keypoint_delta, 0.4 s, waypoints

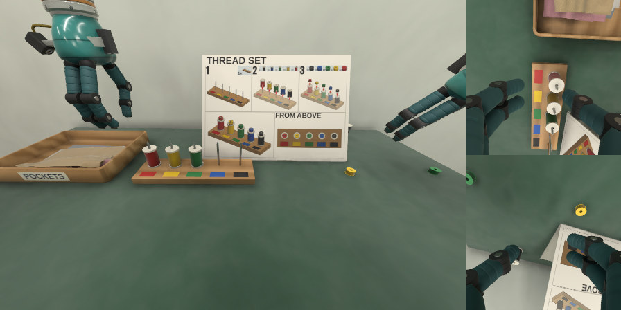R 375 125 310, -4 88 48, -94 13 -30, 55, tips 0 -37 145, 12 36 146, -12 35 147. L -231 96 304, 1 100 0, 1 0 100, 44, tips 0 31 146, 12 -30 146, -12 -30 147. Base. Head 3 32. Camera 258, 0 53 85, 100 0 0

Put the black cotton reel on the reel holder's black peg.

R499499500504500501495501498t500500500i500500500m500500500 L499500500499500499499500499t500500500i500499500m500499500 B501480500
